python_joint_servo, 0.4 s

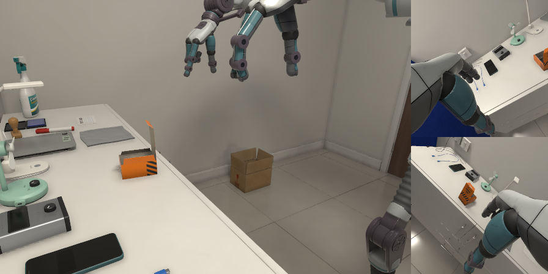R joints 30 106 -28 107 109 -32 -12, 580 -584 253, 0 0 -100, 96 29 0, 79, tips 22 -10 153, 21 124 154, 9 54 93. L joints 115 21 -92 106 56 -85 86, 704 -114 314, 2 0 -100, -100 2 -2, 109, tips 22 7 153, 30 -121 155, 6 -124 154. Torso joints 500. Camera 1074 292 374, -48 -81 -35, -86 50 1
right.servo_j([0.519, 1.853, -0.485, 1.874, 1.897, -0.563, -0.212])
right.gripper.move(0.079)
right.move_thumb(0.022, -0.010, 0.153)
right.move_index(0.021, 0.124, 0.154)
right.move_middle(0.009, 0.054, 0.093)
left.servo_j([2.000, 0.360, -1.604, 1.847, 0.971, -1.488, 1.502])
left.gripper.move(0.109)
left.move_thumb(0.022, 0.007, 0.153)
left.move_index(0.030, -0.121, 0.155)
left.move_middle(0.006, -0.124, 0.154)
torso.move(0.500)

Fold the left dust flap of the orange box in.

right.servo_j([0.492, 1.582, -0.324, 1.725, 1.815, -0.781, -0.439])
right.gripper.move(0.075)
right.move_thumb(0.022, -0.006, 0.154)
right.move_index(0.021, 0.119, 0.156)
right.move_middle(0.008, 0.055, 0.093)
left.servo_j([1.982, 0.254, -1.616, 1.775, 0.904, -1.477, 1.522])
left.gripper.move(0.088)
left.move_thumb(0.022, -0.011, 0.155)
left.move_index(0.030, -0.110, 0.156)
left.move_middle(0.006, -0.116, 0.154)
